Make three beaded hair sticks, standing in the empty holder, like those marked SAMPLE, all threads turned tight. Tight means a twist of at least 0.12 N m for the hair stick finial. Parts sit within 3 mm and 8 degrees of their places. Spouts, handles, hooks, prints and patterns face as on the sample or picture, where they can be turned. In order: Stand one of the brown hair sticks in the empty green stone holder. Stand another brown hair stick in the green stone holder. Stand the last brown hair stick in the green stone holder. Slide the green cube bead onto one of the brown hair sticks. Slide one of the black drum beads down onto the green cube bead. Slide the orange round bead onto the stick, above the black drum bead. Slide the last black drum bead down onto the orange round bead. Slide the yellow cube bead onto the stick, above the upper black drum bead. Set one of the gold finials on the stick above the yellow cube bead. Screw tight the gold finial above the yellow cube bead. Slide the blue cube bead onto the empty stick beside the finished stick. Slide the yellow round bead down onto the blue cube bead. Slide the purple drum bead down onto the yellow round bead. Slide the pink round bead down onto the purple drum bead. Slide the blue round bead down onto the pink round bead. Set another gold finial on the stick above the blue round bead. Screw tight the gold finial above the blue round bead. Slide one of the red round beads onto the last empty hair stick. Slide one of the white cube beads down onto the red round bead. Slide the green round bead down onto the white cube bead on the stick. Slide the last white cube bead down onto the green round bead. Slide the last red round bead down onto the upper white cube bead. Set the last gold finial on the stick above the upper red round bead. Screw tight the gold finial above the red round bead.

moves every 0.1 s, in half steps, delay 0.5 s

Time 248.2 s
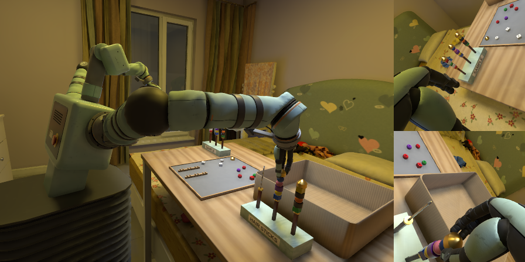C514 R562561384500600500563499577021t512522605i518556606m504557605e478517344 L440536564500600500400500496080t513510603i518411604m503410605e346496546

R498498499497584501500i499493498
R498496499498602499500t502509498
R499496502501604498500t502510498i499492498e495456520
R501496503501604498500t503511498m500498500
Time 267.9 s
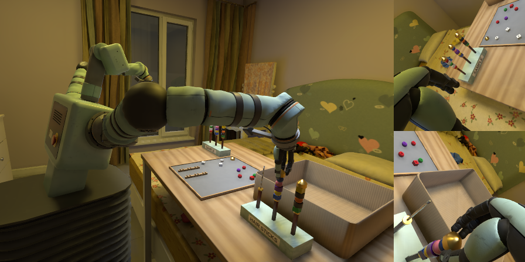C514 R562562384500600501565499576025t513521605i518558606m503559606e478515345 L441535564500600500400500496080t513510603i518411604m503410605e346496546

R498496499498586499500t501510497i500492498m500497499e471464502
R496496498498600499500t501510497i500491498
R496496500500604500500m500496499
R497496501501604498500t502511497
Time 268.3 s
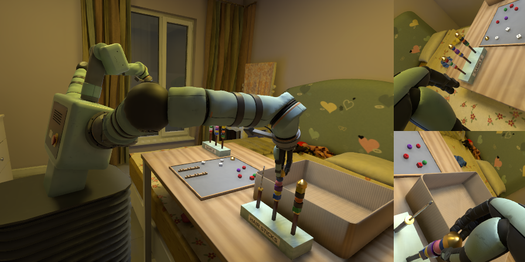C514 R561562384500600500564500577020t512523605i518556606m503555605e478515345 L440535564500600500400500496080t513510603i518411604m503410605e346496546

R500496500501606498500e531474537
R501496498501606498500
R499496497499606497500
R497496496501606498500
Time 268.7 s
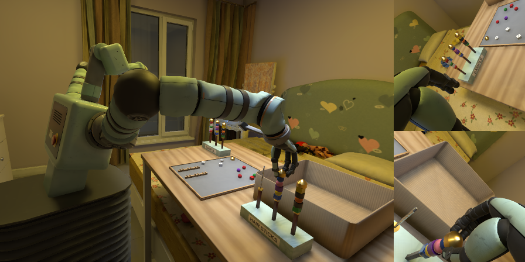C514 R562562383500600499594501534019t512524604i518555605m503555605e473508346 L440535564500600500400500496080t513510603i518411604m503410605e346496546

R496496498500598500500t502508498i499494498m500498499
R496496498500560500500t501503500i500498500m500499500
R495496496500522500500t500499500i500501500m500501500
Rt500499500i500501500m500502500
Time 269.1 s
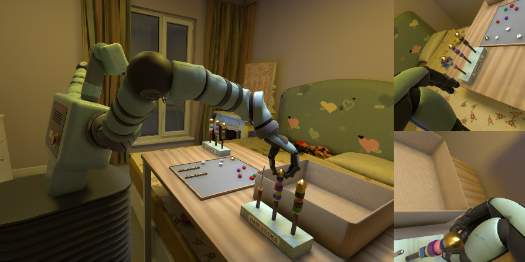C514 R562562384500600500590500457018t512524604i518555606m503554605e478501354 L440535564500600500400500496080t513510603i518411604m503410605e346496546

Rt500498500i500502500m500502500
Rt500498500i500503500m500503500
R498498499t500496500i500505500m500505500
Rt501497500
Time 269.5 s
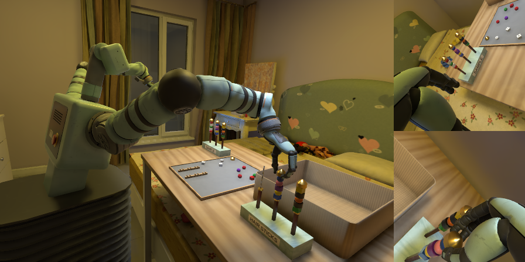C514 R562562384500600500545500411019t512523604i518555606m503554605e491509360 L441536564500600500400500496080t513510603i518411604m503410605e346496546

hold
Rt501499500i499500500
hold
hold
